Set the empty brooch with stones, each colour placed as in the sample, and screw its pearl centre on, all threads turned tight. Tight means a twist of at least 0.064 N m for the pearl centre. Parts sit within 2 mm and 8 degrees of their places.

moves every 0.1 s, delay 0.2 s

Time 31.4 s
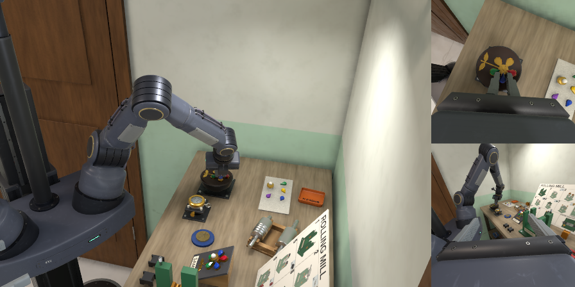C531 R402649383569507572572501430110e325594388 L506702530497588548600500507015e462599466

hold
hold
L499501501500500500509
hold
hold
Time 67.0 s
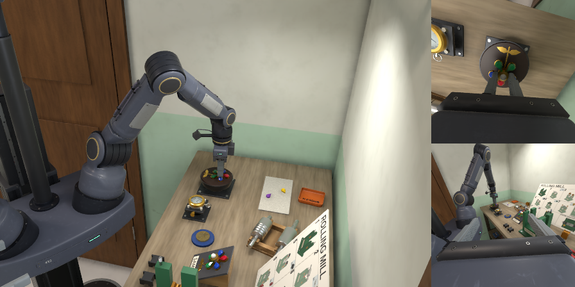C531 R402649383569507572572501430110e325594388 L507702534500600500540500591024e466590494

L498499502500557500500
L499499502500556500500
L499499502500557500500
L499499503500556500500
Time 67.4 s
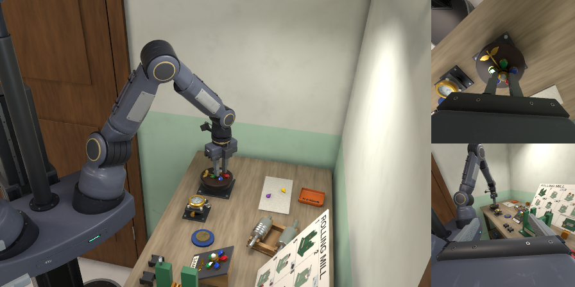C531 R402649383569507572572501430110e325594388 L506702533500600500595500533024e462586504

L499499503500555500500
L500499503500556500500
L500499503500555500500
L500499503500556500500
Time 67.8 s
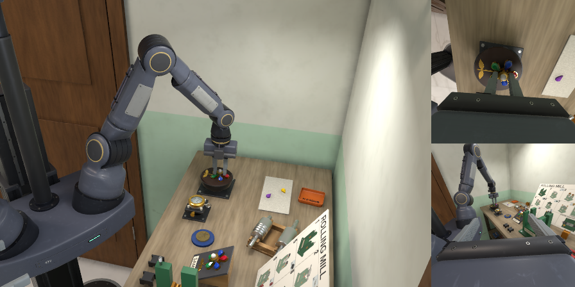C531 R402649383569507572572501430110e325594388 L506702533500600500593500463024e459585512

L501499503501556499500
L501499503501556499500
L501499503500555499500
L502499503500557499500
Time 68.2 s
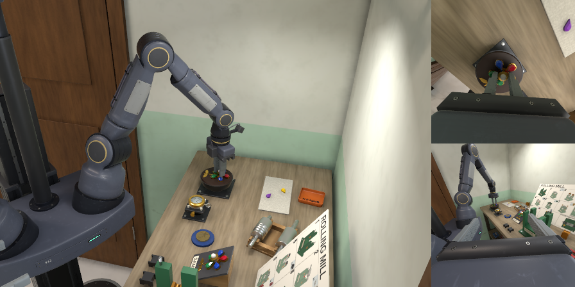C531 R402649383569507572572501430110e325594388 L506702534500600500529500404024e457585516

L502499502500556499500
L502499502500557499500
L502499502500556499500
L502499501500556499500
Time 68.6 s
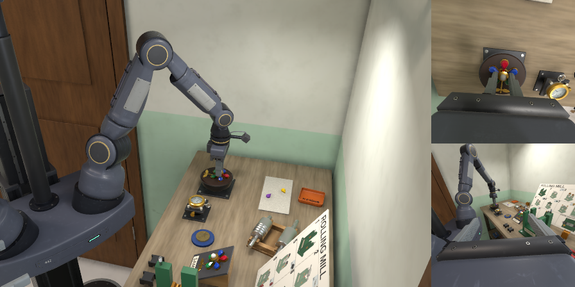C531 R402649383569507572572501430110e325594388 L506702534500600500459500409024e456585520

L502499501500556499500
L502499501500557499500
L501499500500557499500
L501499500500556500500
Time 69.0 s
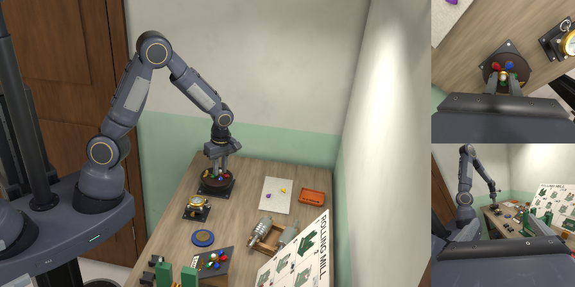C531 R402649384569507572572501430110e325594388 L506702534500600500406500467024e456585522

L501499500500556500500
L500499500499557500500
L500499500499557500500
L500499500500550500500
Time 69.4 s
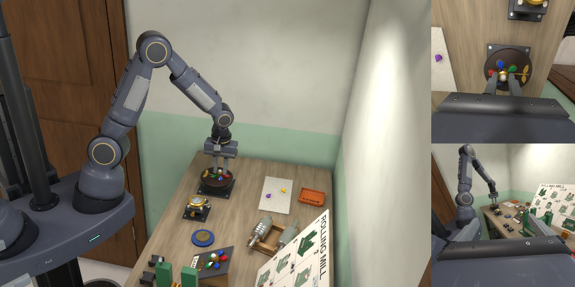C531 R402649384569507572572501430110e325594388 L506702534500600500411500546024e455585524

L500499500500541499500
L499499500499526499500
L499499500500511500500
hold
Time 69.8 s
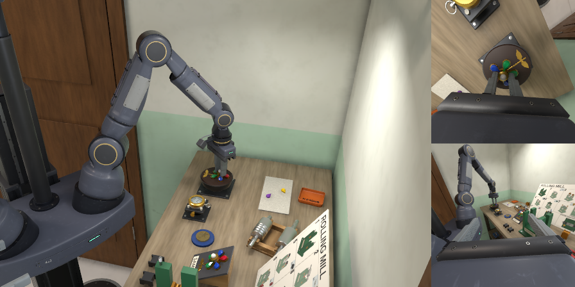C531 R402649383569507572572501430110e325594388 L507702534500600500451500587024e455585525

hold
L499499501500500500510
L499499501500500500509
hold
hold
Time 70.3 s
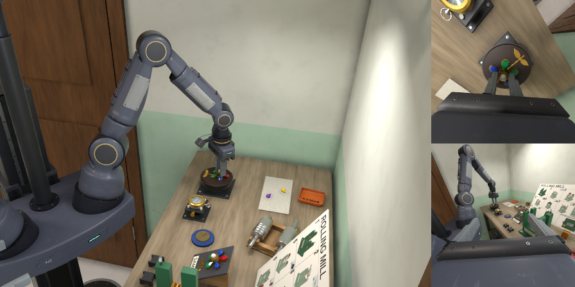C531 R402649383569507572572501430110e325594388 L507702534500600500453500588025e455585525

L499500500499498500500
L499500500499488500500
L499500501500476500500
L499499501500462500500
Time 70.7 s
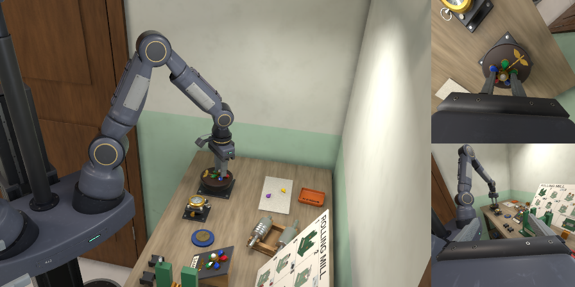C531 R402649383569507572572501430110e325594388 L507702534500600500451500587033e455585525

L499499501500451500500
L499499501500445500500
L499500501500443500500
L499500500500442500500
